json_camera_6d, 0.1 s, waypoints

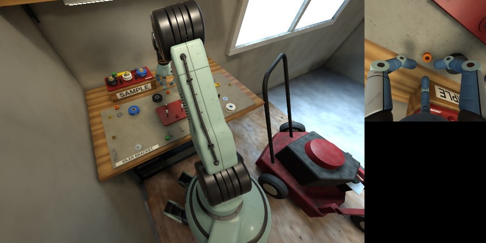R -92 -206 809, 0 61 80, -88 38 -28, 39, tips 0 -28 132, 23 14 133, -23 14 133. Base. Camera 574, 0 -60 -80
{"arm": {"position": [-0.092, -0.206, 0.809], "rotation": [0.475, 0.699, -0.535, -0.880, 0.379, -0.285], "gripper": 0.039, "thumb": [0.000, -0.028, 0.132], "index": [0.023, 0.014, 0.133], "middle": [-0.023, 0.014, 0.133]}, "base": [0.000, 0.000, 0.000]}

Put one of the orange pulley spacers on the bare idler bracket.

{"arm": {"position": [-0.092, -0.205, 0.814], "rotation": [0.479, 0.700, -0.529, -0.878, 0.384, -0.286], "gripper": 0.039, "thumb": [0.000, -0.028, 0.132], "index": [0.023, 0.014, 0.133], "middle": [-0.023, 0.014, 0.133]}, "base": [0.000, 0.000, 0.000]}
